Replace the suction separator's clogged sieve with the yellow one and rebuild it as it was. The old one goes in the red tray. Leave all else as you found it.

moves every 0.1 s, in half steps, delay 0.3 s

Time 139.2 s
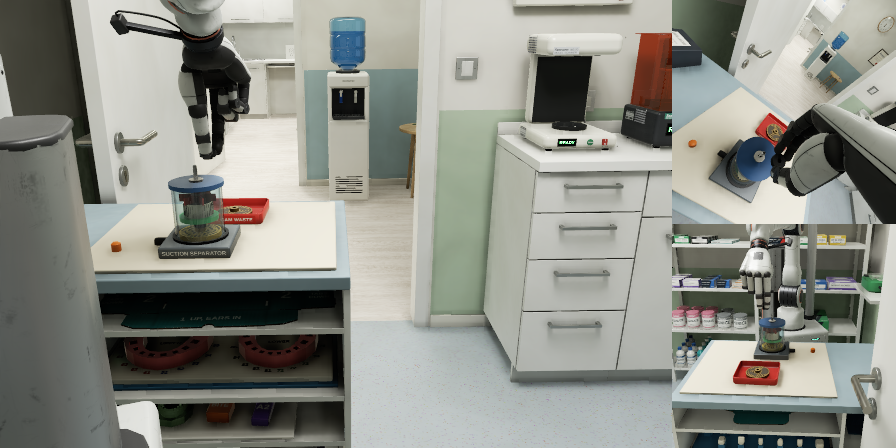C519 R441549509501600500497500600020t521544676i533586677m509584678r486560580l469559573e420484377

R494508502
hold
hold
hold
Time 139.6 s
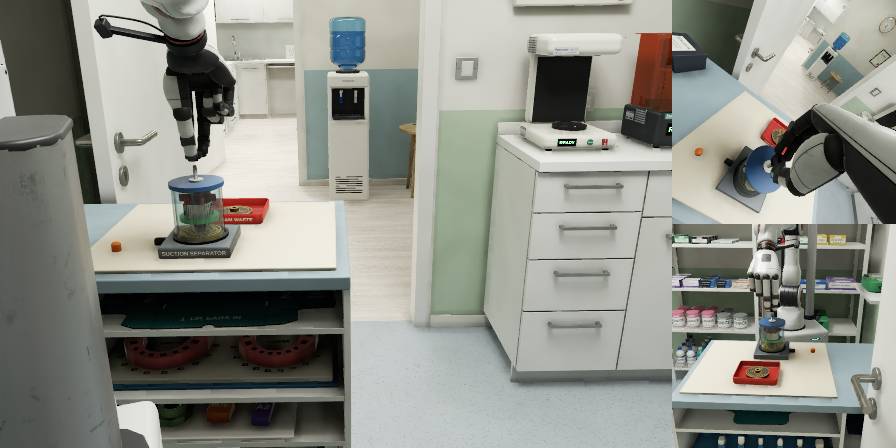C519 R436551511500600500497500600020t521544676i533586677m509584678r486560580l469559573e421484378

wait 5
R502500499
R502502499
R502506499t499511497i500495499r499501499
R502508499
R502508499
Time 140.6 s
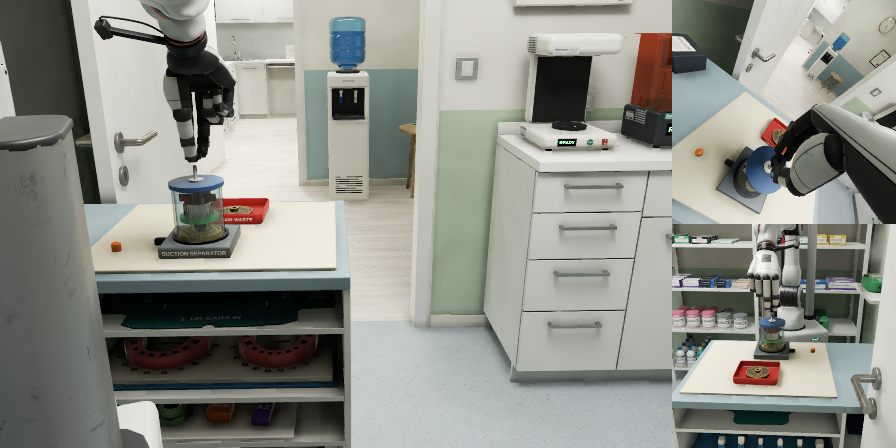C519 R436551511500600500497500600020t521544676i533586677m509584678r486560580l469559573e421484378

R500508500
R499508498
R499510498
R500508500
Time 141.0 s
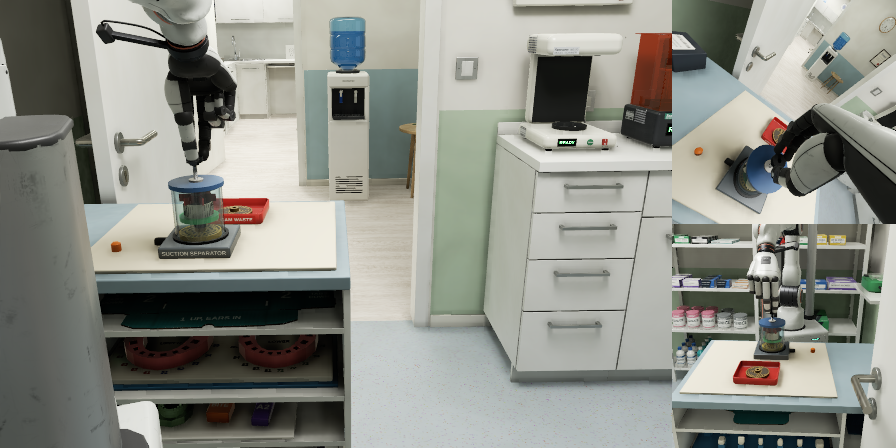C519 R436553511500600500497500600020t521544676i534586678m509584678r485561579l469560572e421484378

R500508500
R499510498
R501510498
R502508499
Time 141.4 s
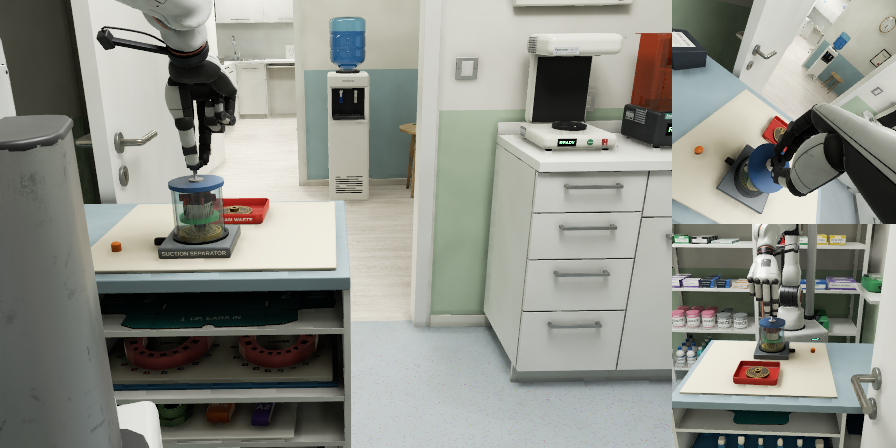C519 R436555511500600500497500600020t520544676i534586678m509584678r485561579l469560572e421484378

R500508500
R500510500
R500510500
R500508500
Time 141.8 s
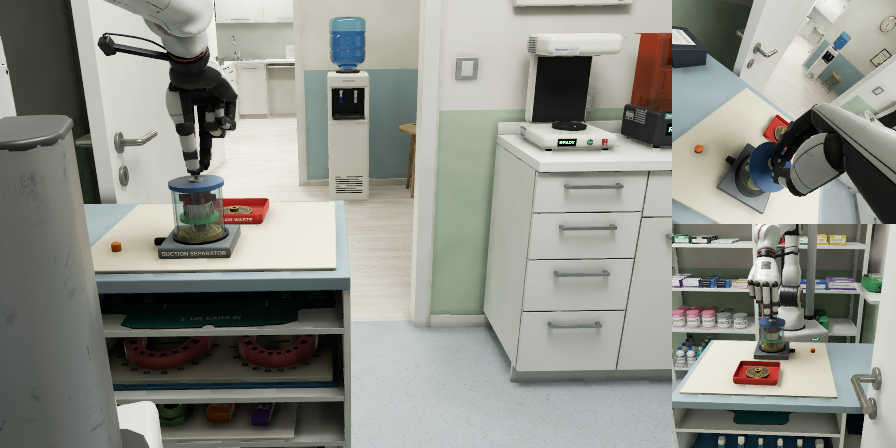C519 R436557511500600500497500600020t520544676i534586678m509584678r485561579l469560572e421484378

R500500500
Rt502511498r500501500
hold
hold
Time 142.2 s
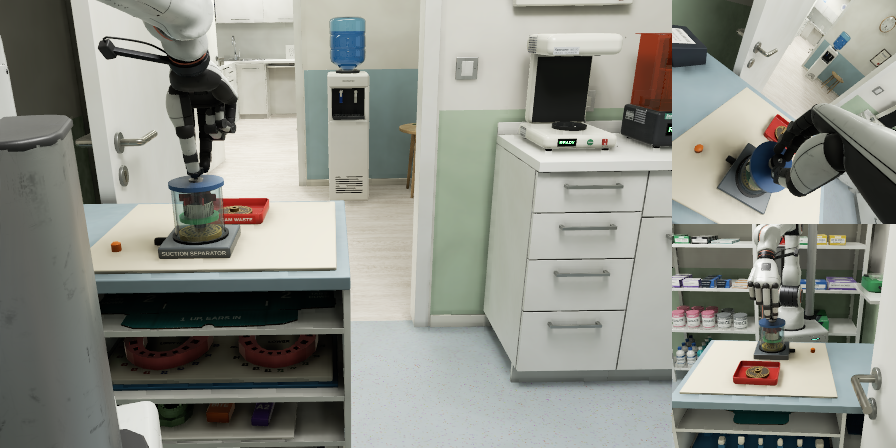C519 R436558511500600500497500600020t520544676i534586678m508583678r485561579l469560572e421484378

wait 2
R500502500500502500500
R499502498500520500500
R499502498500540500500
R499502498499548498500
R499502498499552498500
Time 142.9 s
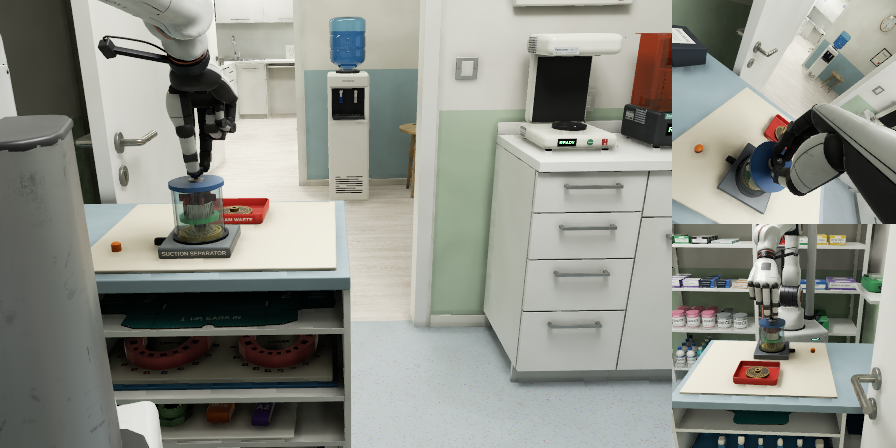C519 R436558511500600500497500600020t521544676i534586678m508584678r485561579l469560572e421484378

R500502500499554498500
R500502500499556498500
R498502501499562498500
R498502501499574498500
